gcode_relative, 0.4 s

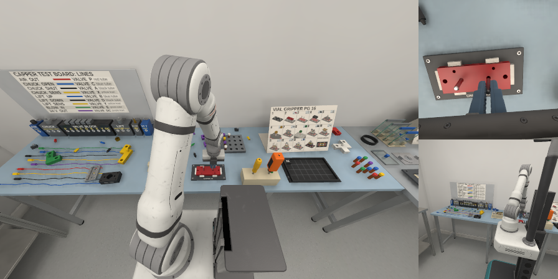R -98 -372 70, 0 0 -100, -100 -1 0, 6. Base. Head -90 46. Camera -77 69 737, 0 -70 -72, -100 0 0

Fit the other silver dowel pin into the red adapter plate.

G91 G1 X-0.2 Y-1.2 Z-7.6 A0.0 B0.0 C0.0 S0.5
